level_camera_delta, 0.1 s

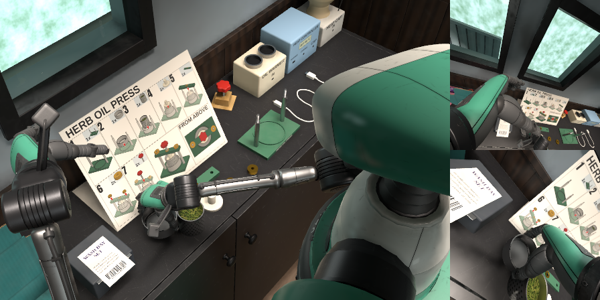R -160 1090 739, 8 99 11, -84 0 55, 82, tips 15 0 125, 24 98 127, 6 96 125, -9 40 58, -21 40 53. L -242 606 556, 36 55 75, 92 -6 -39, 96, tips 15 12 123, 21 -106 124, 4 -106 125, -13 -107 122, -28 -104 102. Base. Camera 1150, 0 75 66, 100 0 0

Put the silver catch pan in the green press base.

R501454501500500500485t501529499i499488502m500484499r500500500l500501499 L500500500
